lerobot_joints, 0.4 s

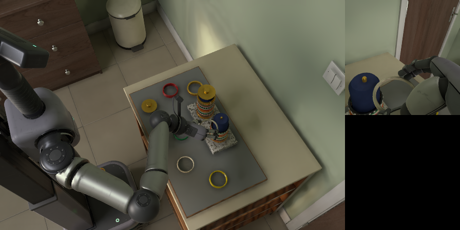R joints 90 57 80 122 28 84 -31, 554 -165 1005, 62 26 -75, 45 -89 7, 62, tips 13 2 105, 20 75 105, 5 78 105, -8 34 50. Torso joints 802. Base. Camera 272 -633 2117, 15 45 -88, 92 -39 -5
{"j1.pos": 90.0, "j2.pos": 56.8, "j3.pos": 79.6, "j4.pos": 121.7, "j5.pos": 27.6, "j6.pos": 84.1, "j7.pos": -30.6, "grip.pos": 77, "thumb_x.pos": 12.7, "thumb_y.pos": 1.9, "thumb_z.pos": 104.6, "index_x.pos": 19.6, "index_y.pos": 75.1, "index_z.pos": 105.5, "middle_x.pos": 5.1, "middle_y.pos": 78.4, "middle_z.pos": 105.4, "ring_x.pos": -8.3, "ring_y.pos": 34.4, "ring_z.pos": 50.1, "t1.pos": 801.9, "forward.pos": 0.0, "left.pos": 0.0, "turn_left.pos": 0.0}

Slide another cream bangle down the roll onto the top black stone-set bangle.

{"j1.pos": 90.9, "j2.pos": 48.7, "j3.pos": 79.6, "j4.pos": 106.8, "j5.pos": 29.6, "j6.pos": 74.2, "j7.pos": -36.1, "grip.pos": 59, "thumb_x.pos": 13.1, "thumb_y.pos": 7.1, "thumb_z.pos": 105.1, "index_x.pos": 19.6, "index_y.pos": 74.4, "index_z.pos": 106.3, "middle_x.pos": 5.2, "middle_y.pos": 73.7, "middle_z.pos": 105.4, "ring_x.pos": -8.3, "ring_y.pos": 34.5, "ring_z.pos": 50.0, "t1.pos": 801.9, "forward.pos": 0.0, "left.pos": -0.1, "turn_left.pos": 0.0}
